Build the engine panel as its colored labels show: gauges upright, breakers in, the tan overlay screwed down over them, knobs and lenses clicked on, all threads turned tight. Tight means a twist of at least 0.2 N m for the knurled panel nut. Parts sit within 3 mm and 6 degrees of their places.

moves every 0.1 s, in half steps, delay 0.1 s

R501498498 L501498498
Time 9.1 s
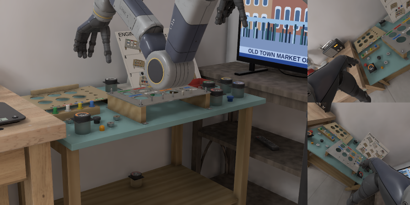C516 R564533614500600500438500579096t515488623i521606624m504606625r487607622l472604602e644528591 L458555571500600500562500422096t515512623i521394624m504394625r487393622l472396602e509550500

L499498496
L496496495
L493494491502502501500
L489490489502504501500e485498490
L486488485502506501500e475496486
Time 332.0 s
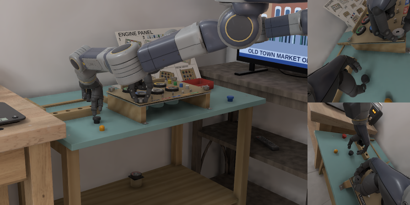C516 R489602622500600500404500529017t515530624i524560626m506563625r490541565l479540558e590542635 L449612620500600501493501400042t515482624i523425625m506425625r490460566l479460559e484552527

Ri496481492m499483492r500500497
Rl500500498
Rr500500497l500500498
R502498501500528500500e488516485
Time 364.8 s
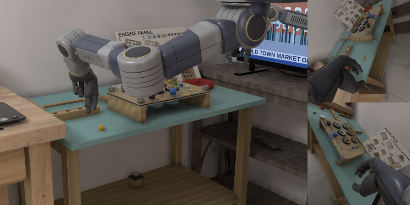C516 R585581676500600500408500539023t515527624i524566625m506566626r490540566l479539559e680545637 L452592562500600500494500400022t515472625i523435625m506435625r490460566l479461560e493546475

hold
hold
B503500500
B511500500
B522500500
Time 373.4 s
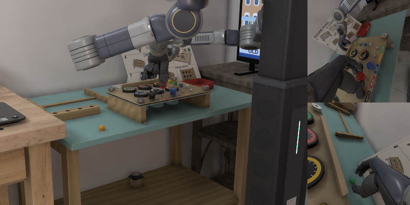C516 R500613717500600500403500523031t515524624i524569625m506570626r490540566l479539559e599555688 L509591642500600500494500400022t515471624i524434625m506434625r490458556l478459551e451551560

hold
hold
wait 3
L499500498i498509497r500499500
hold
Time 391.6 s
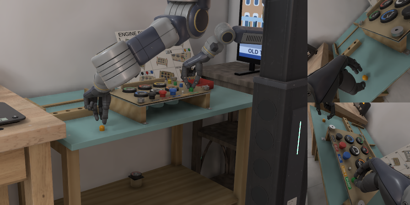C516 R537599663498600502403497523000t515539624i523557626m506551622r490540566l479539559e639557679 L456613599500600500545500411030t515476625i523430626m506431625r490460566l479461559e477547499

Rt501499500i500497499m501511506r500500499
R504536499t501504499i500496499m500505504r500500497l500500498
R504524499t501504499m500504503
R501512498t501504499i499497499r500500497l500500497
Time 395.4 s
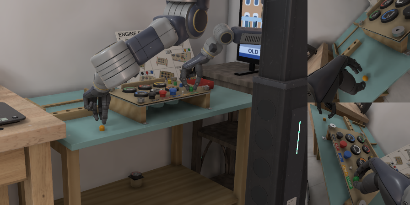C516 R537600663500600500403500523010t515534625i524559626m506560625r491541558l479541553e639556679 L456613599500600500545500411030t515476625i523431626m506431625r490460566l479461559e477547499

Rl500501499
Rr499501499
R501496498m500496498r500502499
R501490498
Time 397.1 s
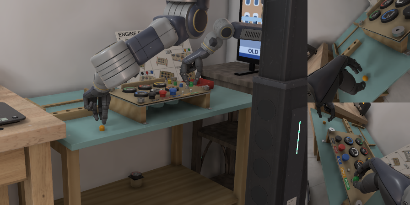C516 R537595663500600499403500523010t515534625i524559626m506559625r490543556l478542551e638554681 L456613599500600500545500411030t515476625i523430626m506431625r490460566l479461559e477547499

R504510501
R504510499
R501510498
R499510498
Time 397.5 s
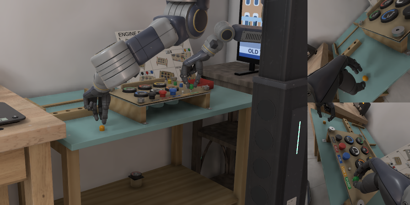C516 R538598663499600498403499523010t515534625i524559626m506559625r490543556l478542551e639556679 L456613599500600500545500411030t515476625i523430626m506431625r490460566l479461559e477547499

R502510499
R502510499
R502508499
hold
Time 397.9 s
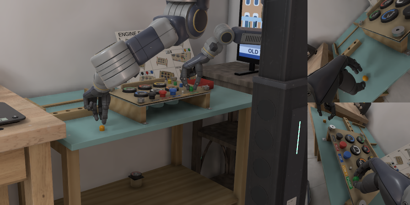C516 R537600663499600498403499523010t515534625i524559626m506559625r490543556l478542551e640557678 L456613599500600500545500411030t515476625i523430626m506431625r490460566l479461559e477547499

hold
Rt502509498i499494498m500497499
Rt501503499i499498499m500499499
Rt500499500i500501500m500501500
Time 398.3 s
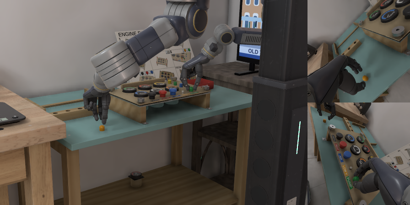C516 R537600663499600498403499523010t515534625i525559626m506559625r490543556l478542551e640557678 L456613599500600500545500411030t515476625i523430626m506431625r490460566l479461559e477547499

Rt500498500i500502500m500502500
Rt500497500i500503500m500503500
Rt500496500i500504500m500505500
Rt500494499i499508499m500507500r500498504l501498502
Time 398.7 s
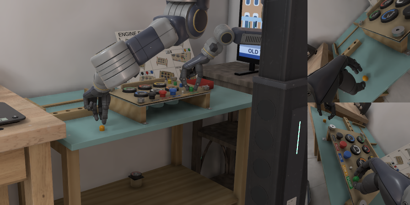C516 R538601663499600498403499523015t515532625i525561626m506561625r490543556l478542551e640557678 L456613599500600500545500411030t515476625i523430626m506431625r490460566l479461559e477547499

Rt500496499i499505499m500504500r500499504l501497503
Rr500498507l500498505
hold
Ri500499500r500500503l500500503
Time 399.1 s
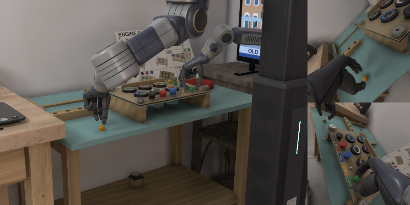C516 R538601663499600498403499523026t515527624i524568625m506567625r490541562l478539555e640557678 L456613599500600500545500411030t515476625i523430626m506431625r490460566l479461559e477547499

R501492498r500500502
R501484498502500499500r500500502l501500502
R501482498504500499500
R501484498503500497500r500500502l500500502
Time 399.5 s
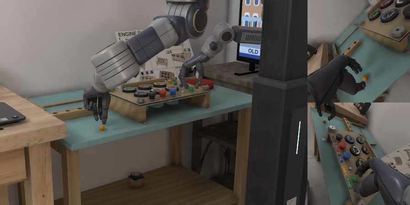C516 R537598663499600499403499523025t515526624i524567625m506567625r490541565l479539558e639557679 L456613599500600500545500411030t515476625i523430626m506431625r490460566l479461559e477547499

R501490498
R502496499l500500501
hold
Rt500503500i500496500m500496500
Rt500504500i500495500
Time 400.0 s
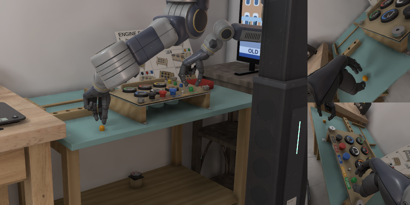C516 R537597663500600500403500523025t515526624i524567625m506567625r490541566l478539560e638555680 L456613599500600500545500411030t515476625i523430626m506431625r490460566l479461559e477547499

Ri500495500m500496500
Rt500504500i500495500m500496500
Ri500495500m500496500
Rt500503500i500495500m500495500
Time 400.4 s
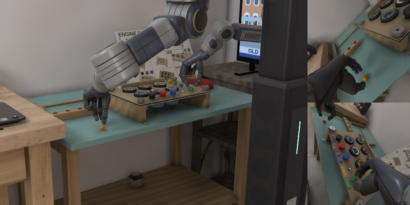C516 R538597663500600500403500523017t515530624i524562625m506563625r490541566l479539560e638555680 L456613599500600500545500411030t515476625i523430626m506431625r490460566l479461559e477547499

Rt500503500m500496500
Rt500504500m500497500
Rt500504500
Rt500501500i500499500
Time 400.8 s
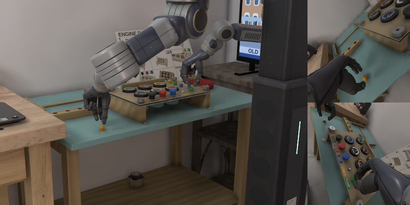C516 R538597663500600500403500523007t515534624i524556626m506557625r490541566l479539560e638555680 L456613599500600500545500411030t515476625i523430626m506431625r490460566l479461559e477547499

Rt501506498i499496499m500496499r500500498l500500499
R502504499t500502500i500499500m500499500r500499500l501500500
R502510499t500506499i500498499m500498499r500500498l500500499
R502512499t499498501i501502500m500502500r500500501l500500501
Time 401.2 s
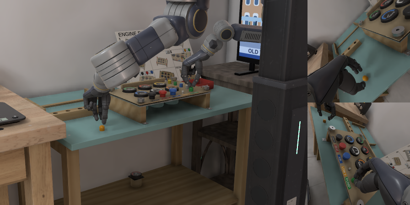C516 R537598663500600500403500523000t516539623i523554625m506554624r490540566l479539559e638556680 L456613599500600500545500411030t515476625i523430626m506431625r490460566l479461559e477547499

R504514499m500503502
R504516499m500504503
R504520499t500497501m500505504e501504498
R506524498499500498500t500497501m500506504e503504497
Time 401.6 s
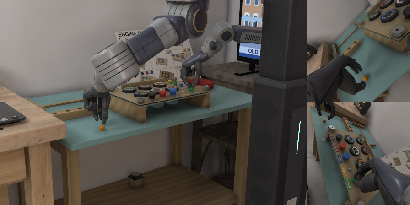C516 R537598663499600500403499523000t515539624i524555625m506552622r490540566l478539560e638557679 L456613599500600500545500411030t515476625i523430626m506431625r490460566l479461559e477547499

R506528498t500497501m500508505
R506528498m501509506
Rm501509505
Rt501503499i499498499m501505503r500500499l501500499
Rt501507498i499496499m500502502r500500497l501500497
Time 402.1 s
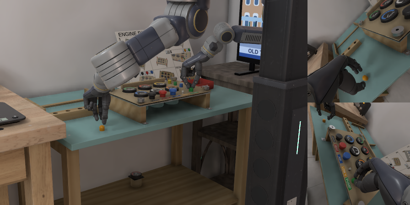C516 R537599663498600501403498523000t515539624i524556625m506552622r490540566l478539560e638556679 L456613599500600500545500411030t515476625i523430626m506431625r490460566l479461559e477547499

R506524498i499497499
R504516499t501504499i500499500m500502503r500500497l501500497
R502506499
R502496499t501499500i500503500m500505503
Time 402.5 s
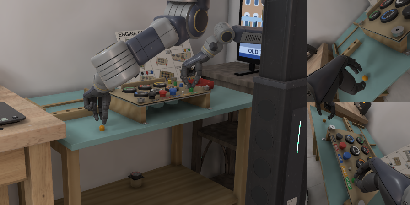C516 R537599663499600501403499523000t515541623i523554624m506553621r490540563l479539557e638556680 L456613599500600500545500411030t515476625i523431626m506431625r490460566l479461559e477548499

R502490499t500491501i500509501m501510503r500500502l500500502
R502490499t500486501i500513501m500513502l500500503
R501496498t500487501
R501504498i500506500r500500502
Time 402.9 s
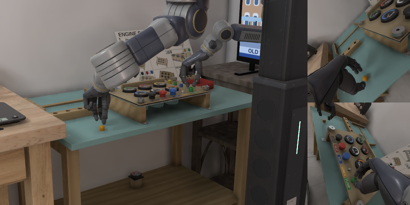C516 R537597663500600500403500523013t515534624i523561625m506562625r490540564l479539558e638555680 L456613599500600500545500411030t515476625i523430626m506431625r490460566l479461559e477547499

R501512498l500500501
R502516499
R502514499t500506500i500496500m500497500
R502510499t500505500m500496500
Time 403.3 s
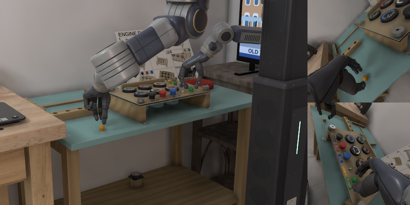C516 R537599663500600500403500523026t515526624i523567625m506567625r490540566l479539559e638557679 L456613599500600500545500411030t515476625i523430626m506431625r490460566l479461559e477547499

Ri500495500m500496500
Rt499503500i500495500m500496500
Rt499503500i500495500m500496500
Rt500501500i500495500m500496500
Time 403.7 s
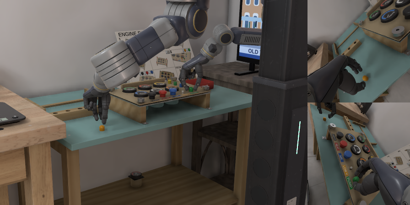C516 R537601663500600500403500523017t516531624i523563625m506563625r490540566l479539560e638557679 L456613599500600500545500411030t515476625i523430626m506431625r490460566l479461559e477547499

Rt500498500i500499500m500496500
Rm500495500
Rt500503499i500497499m500500499
Rt501508498i499495498m500498498r500500498l500500498
Rt500506499i500496499m500500499r500500497l500500497
Rt500506499m500498499
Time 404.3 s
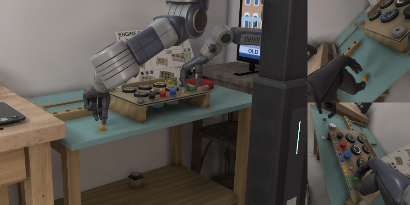C516 R537601663500600500403500523013t515531624i524559625m506559625r490540566l479539560e638557679 L456613599500600500545500411030t515476625i523430626m506431625r490460566l479461559e477547499

R502498499t500506499i499496499r500500497l501500497
R502496499m500497499r500500497
Rt500507499i499495499l501501498
R502496499t500507498r499500497l500501498
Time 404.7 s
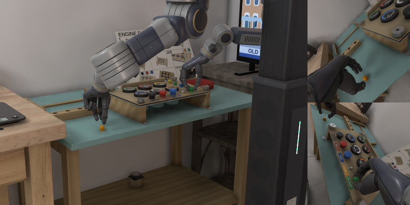C516 R537601663500600500403500523012t515532624i524559626m506559625r491540562l479539556e638557679 L456613599500600500545500411030t515476625i523430626m506431625r490460566l479461559e477547499

Ri499494498m500497499
Rr500501498l500501498
Rt501508498m500496499r500501498
Rt501509497i499493498m500496498l500501498
Rr500501498
Rl500501499
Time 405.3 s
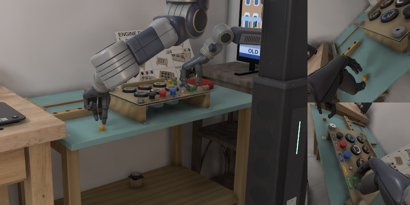C516 R537600663500600500403500523011t515533624i524558626m506558625r490541557l479541552e638557679 L456613599500600500545500411030t515476625i523431626m506431625r490460566l479461559e477547499

Rt500507498i499495498m500497499 Lt500498500i500502500
Rt500502500i499498500m500499500r500500501 L502508499m500502500
Rt500499500i500501500m500501500r500499501l500499501 L504516499
Rt500498500i500502500m500502500 L504520499
Rt500497500i500503500m500503500 L504520499
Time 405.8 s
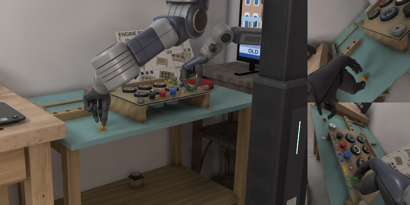C516 R537600663500600500403500523012t515532625i524559626m506559625r490541557l478541551e638557679 L456615599500600500545500411027t515474625i523432626m506432625r490460566l479461559e478549499

Rt500496500i500504500m500504500 L502518499e497502503
Ri499507499m500506500r500500502l500500502 L500514500t500495500i500505500m500504500e491494505
Rr499501505l500499503 L500510500i500506500m500505500
Ri499503500 L502504499t500495500i500506500m500505500
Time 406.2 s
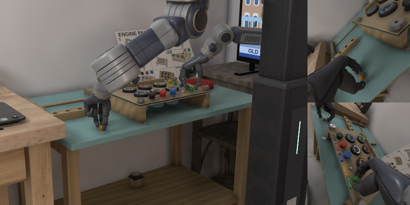C516 R537600663500600500403500523021t515528624i524564626m506563625r490541558l478541552e638557679 L456619599500600500545500411025t515473625i523433626m506433625r490460566l479461559e477550500

Ri500501500r500500503l501498503 Lt500495500i500507500m500505500
Rr500500502l501498503 L501500498t500495500i500506500m500505500
Rr500500502l501499503 Lt500495500m500505500
Rr500500502 Lt500500499i500501499m500505500
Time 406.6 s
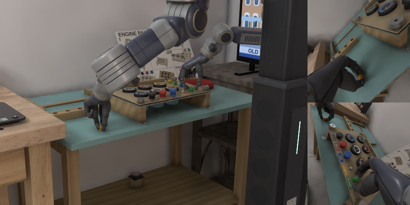C516 R537600663500600500403500523025t515527624i524567625m506566625r490541563l479538557e638557679 L456620599500600500545500411013t515468625i524441626m506440626r490460566l479461559e477550500

Rr500500502 Lt500494498i500505498m500502499
Rl500501501 Lt501489497i499507498m500503498r500500498l500500498
Rr500499501 Lt501489497i499505498m500501498r500500497l501500497
Rl500501501 Li499505499
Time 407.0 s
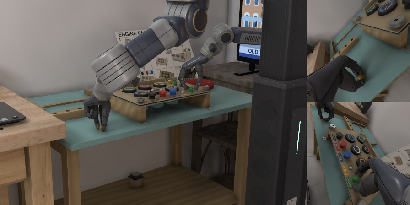C516 R537600663500600500403500523025t515527624i524567625m506566625r490541565l479538559e638557679 L456620599500600500545500411011t515468625i524442626m506441625r490460566l478461559e477550500

R501492498 L502490499m500503499r500500497l501499497
R501478498 L502472499502502499500t502492498r500500497
R507466502 L506448500502506499500
R519462509 L514428505500510500500t502492498i498506498m500504498r500500497l500500498
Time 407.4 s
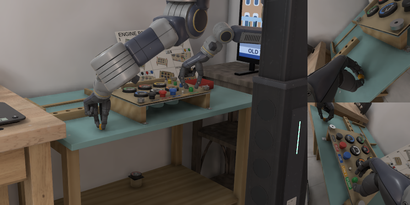C516 R537599663500600500403500523025t515527624i524567625m506566625r490540566l479539559e638556680 L456618599500600500545500411010t515466624i525442626m506440625r490460562l479460556e477548500

R535460522e538464494 L525420510500512500500t501491498l500500498
R553460533e561460479 L542420517500514500500r500499498
R568460544e576462460 L561430525500516500500t502490497r500499498l500499498
R576462550e581464447 L577448531500516500500t502489497i499506498
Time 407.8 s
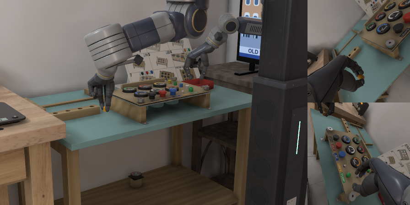C516 R542590667500600500403500523025t515527624i524567625m506566625r490540566l479539559e646549678 L460603601500600500538500407011t515467625i524442626m507441625r491460559l479460553e473536500

R578466551e575468440 L587464536500518500500r499499498
R576470552 L590480540500520500500t501492498i499505498
R571474549 L591488543500520500500r499498500
R563482541 L590490548500522500500e441528595
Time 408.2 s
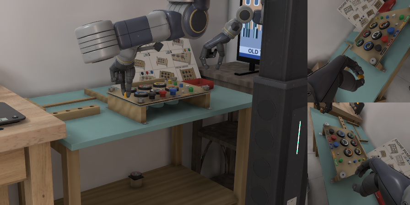C516 R561582679500600500403500523025t515527624i524567625m506566625r490540566l479539559e663543665 L480592609500600500523500403010t516467625i524443626m507440625r490459557l478459551e465536508

R550494532 L587492553500522500500e441524616
R533506522 L584492558500522500500e449526632
R520510511 L580490565502522499500t500491497e462520639
L575490569502520499500
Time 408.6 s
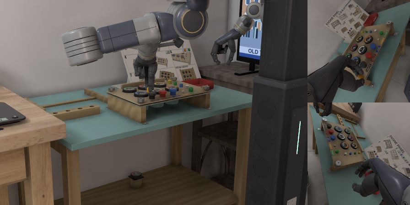C516 R572580687500600500403500523025t515527624i524567625m506566625r490540566l479539559e669543656 L499590621500600500507500400010t516467625i524443626m507440625r490457557l478459551e452542533

L572492572500520500500
L569492577500520500500
L565494578500518500500t501490497i499505498m499505498r500500499l500499500e516498626
L563500578502516499500e524496612
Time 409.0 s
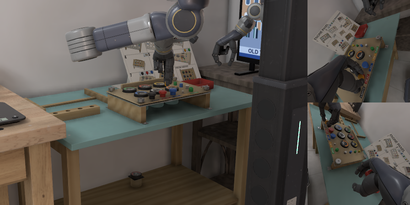C516 R573581688500600500403500523025t515527624i524567625m506566625r490540566l479539559e669543655 L513589636500600500493500400010t515467624i524443626m507440625r490457557l478459551e450545565

L555512572502516499500t501489497i499506498e529504590
L544528556502514499500e530514564
L529536538502508499500m500505498r500499499e520518536
L513536517502504499500
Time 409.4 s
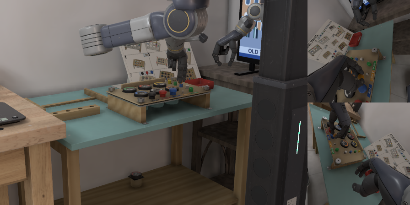C516 R573581688500600500403500523025t515527624i524567625m506566625r490540566l479539559e669543655 L527591654499600499480499402010t516466624i525443626m506440625r490457557l478458551e456545585

L504528501
L499512496502502499500
hold
L499498498
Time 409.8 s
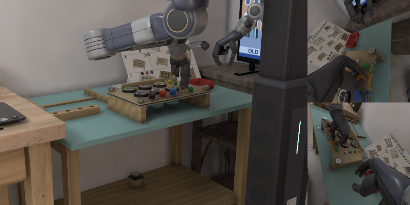C516 R573581688500600500403500523025t515527624i524567625m506566625r490540566l479539559e669543655 L529597657500600500477500403010t516466624i525443626m506440625r490457556l478458551e457548587

hold
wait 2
R498498494
hold
hold
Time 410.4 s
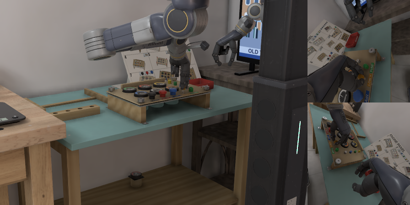C516 R573581688500600500403500523025t515527624i524567625m506566625r490540566l479539559e669543655 L529597657500600500477500403010t516466624i525443626m506440625r490457556l478458551e457548587

hold
L501502498
L501506498499500502500
L501510496
L499510496
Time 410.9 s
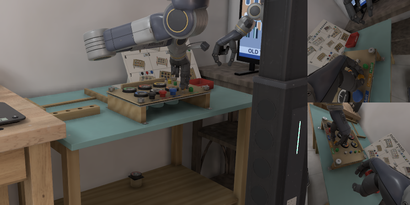C516 R573581687500600500403500523025t515527624i524567625m506566625r490540566l479539559e669543655 L529598657499600500477500403010t516466624i525443626m506440625r490457556l478458551e458549587

L499510498
L499510498
L501508498
hold
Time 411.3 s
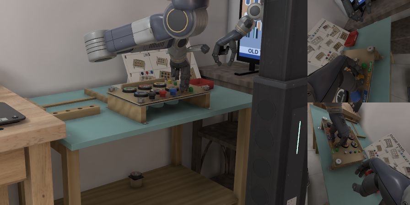C516 R573581687500600500403500523025t515527624i524567625m506566625r490540566l479539559e669543655 L529600657499600499477499403010t516466624i525443626m506441625r490457556l478458551e458550587

hold
Lt500492498i499504499m500504498
Lt500497499i499501499m500501499
Lt500501500i500499500m500499500
Lt500502500i500498500m500498500
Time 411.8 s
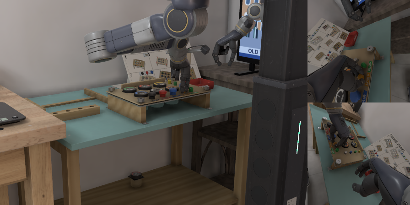C516 R573581687500600500403500523025t515527624i524567625m506566625r490540566l479539559e669543655 L529601657499600499477499403010t515467624i524443626m506440625r490457556l478458551e458550587

L499500496t500503500i500497500m500497500
Lt500504500i500496500m500496500
Lt500505500i500491500m500494500r500502503l501502503
Lt500503500i500493500m500496500r500501503l500501503
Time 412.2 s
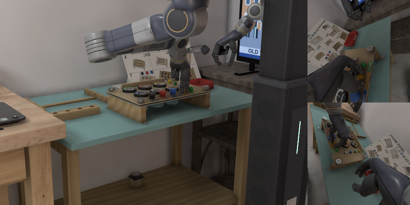C516 R573581687500600500403500523025t515527624i524567625m506566625r490540566l479539559e669543655 L529601656499600499477499403017t515470624i524440625m506437625r490457556l478458551e458550587

Lr500501505l501502505
Li499499500r500501503l500501503
L499498498r500503504
L499492498m501500500r500502504l500500502
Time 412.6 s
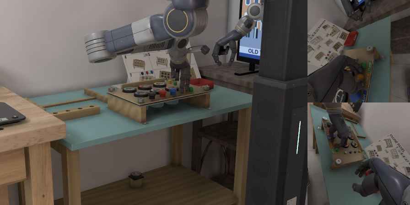C516 R573581687500600500403500523025t515527624i524567625m506566625r490540566l479539559e669543655 L529601656499600499477499403025t515473624i524433625m506433625r490458561l478460555e458550587

L499484498501500498500
L499480496
L497482497r500499501l501500502
L497488497
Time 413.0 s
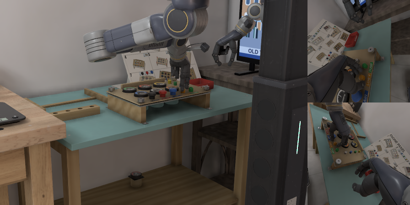C516 R573581687500600500403500523025t515527624i524567625m506566625r490540566l479539559e669543655 L529598656500600500477500403025t515473624i523433625m507433625r490460565l478460558e457550586

hold
hold
L501500498t500495500i500504500m500504500
Li500505500
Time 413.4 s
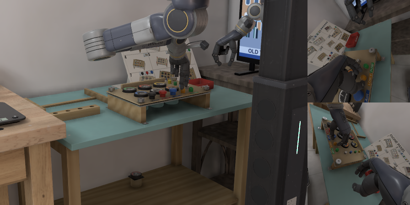C516 R573581687500600500403500523025t515527624i524567625m506566625r490540566l479539559e669543655 L529597656500600500477500403025t515473624i523433625m507433625r490460566l479460559e457549586

Lt500495500i500505500m500505500
Lt500495500i500505500m500505500
Lt500496500i500505500m500505500
Lt500495500i500505500m500505500
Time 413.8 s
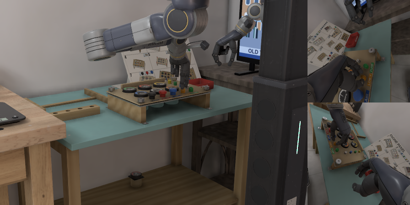C516 R573581687500600500403500523025t515527624i524567625m506566625r490540566l479539559e669543655 L529597656500600500477500403012t515467625i523439626m507440625r490460566l479460559e457549586

Lt500496499i500503499m500502499
Lt501488496i499506498m499505498r500500498l500500498
L499500498t500497499i500502500m500501500r500501500l500501500
L499504498t501494498i500504499m500503499r500500499l500500499
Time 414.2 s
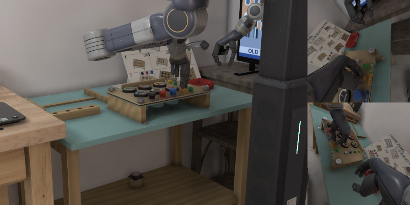C516 R573581687500600500403500523025t515527624i524567625m506566625r490540566l479539559e669543655 L529597656500600500477500403000t516458623i523446624m506445624r490460565l479460558e457549586

L499508498t501491497i499505498m500505498r500500497l500500497
L499510498t500505502i500498501m500499501r500500501l500500501
L499514496m500497502r500500502e499502498
L499516496t500501500i501500500m500498502r500500501l501500502e499502498
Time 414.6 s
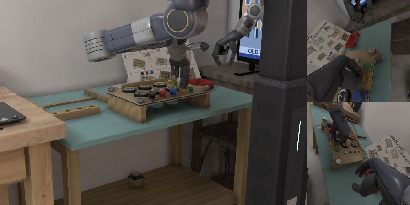C516 R573581687500600500403500523025t515527624i524567625m506566625r490540566l479539559e669543655 L529598657500600500477500403000t515458623i523446625m506448622r490460564l478461558e457550586

L499520496t500499500i500503499r500500497l501499498e501508498
L499526496t500499500i500502499m500496503e503512497
L499526496t500499500r500500497l500500497
L499528496t500499500r500499498l500500498
